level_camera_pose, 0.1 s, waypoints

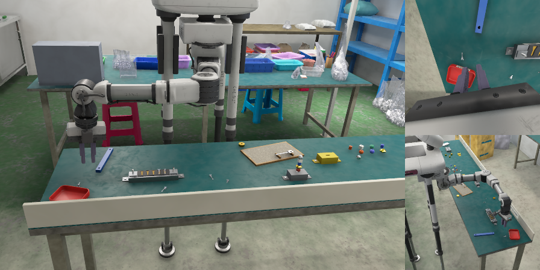R -348 552 914, -6 100 -3, 94 7 34, 19. Base. Camera 1502, 2 44 90, 100 -4 0
R413638479494600497594507534019 B500500500

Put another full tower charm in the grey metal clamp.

R403638476499600499599500484019 B499500500
